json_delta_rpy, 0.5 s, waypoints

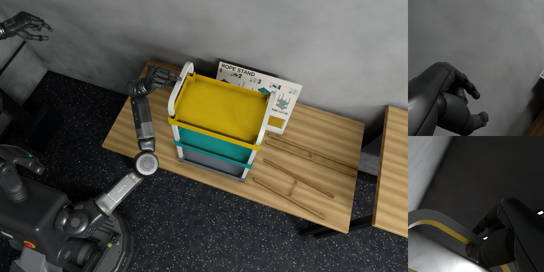R 675 -420 569, 1 -100 8, -1 8 100, 3, tips 15 34 124, 16 61 125, 7 45 63, -10 43 56, -22 41 51. L 691 123 594, 45 -47 -76, -61 46 -65, 12, tips 15 -27 125, 15 -66 125, 6 -43 74, -10 -41 66, -21 -39 60. Base. Camera 136 -713 1437, 38 14 -91, 34 -94 0

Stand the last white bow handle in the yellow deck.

{"right": {"position": {"x": -1.3, "y": -1.1, "z": -26.1}, "rotation": {"roll": 0.5, "pitch": -0.5, "yaw": 0.0}, "grip": 0.00, "thumb": {"thumb_x": 1.1, "thumb_y": 10.9, "thumb_z": -2.9}, "index": {"index_x": 1.3, "index_y": -9.6, "index_z": -2.9}, "middle": {"middle_x": 0.0, "middle_y": 0.0, "middle_z": -0.1}, "ring": {"ring_x": -0.1, "ring_y": 0.3, "ring_z": -0.3}, "little": {"little_x": 0.7, "little_y": -0.8, "little_z": 0.2}}, "left": {"position": {"x": 0.1, "y": 0.1, "z": 0.0}, "rotation": {"roll": 0.1, "pitch": 0.0, "yaw": 0.0}, "index": {"index_x": 0.2, "index_y": 0.7, "index_z": 0.0}, "middle": {"middle_x": 0.3, "middle_y": -0.2, "middle_z": 0.0}, "little": {"little_x": 0.2, "little_y": 0.0, "little_z": 0.0}}, "base": {"forward": 0.1, "left": -0.2, "turn_left": 0.0}}
